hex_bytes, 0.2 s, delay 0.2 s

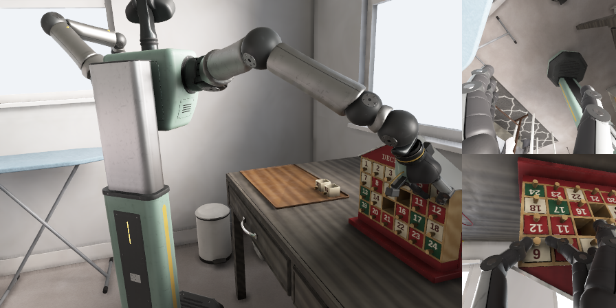R 466 309 716, 55 79 28, -46 0 89, 18, tips 0 -19 145, 23 84 142, 0 17 147, -23 85 142. L -558 105 1667, 0 100 0, 91 0 -40, 126, tips 0 76 145, 23 -74 147, 0 -74 147, -23 -74 147. Base. Camera 1303, -1 24 97, 100 5 0

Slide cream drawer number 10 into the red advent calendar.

87F83279D800800800CC88007C480180082E7D780083E80180083B7CC800800800800800800000800800800800800800800800800800800800800800800
